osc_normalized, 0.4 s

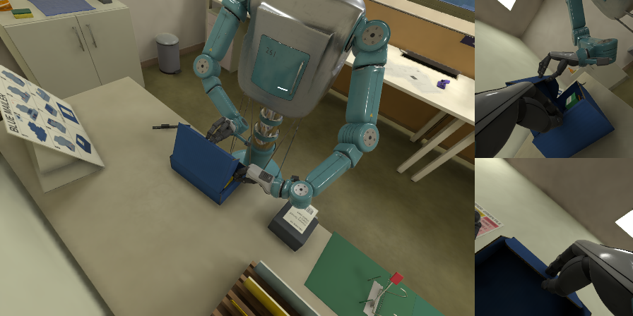R 482 -26 184, 100 -2 -9, 9 -1 100, 14, tips 16 30 126, 22 57 127, 8 61 127. L 484 113 85, 8 -59 -80, -9 79 -60, 0, tips 14 -42 124, 21 -50 126, 4 -50 124. Base. Camera 902 276 728, -58 -27 -77, -56 81 15

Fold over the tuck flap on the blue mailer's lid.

[-0.016, 0.000, -0.033, 0.001, 0.332, -0.004, 0.19, -0.007, -0.033, -0.002, -0.005, 0.052, -0.015, -0.021, 0.067, -0.012, 0.000, 0.000, 0.000, 0.000, 0.000, 0.000, 1.00, 0.000, 0.000, 0.000, 0.000, 0.000, 0.000, 0.000, 0.000, 0.000, 0.000, 0.000, 0.000]
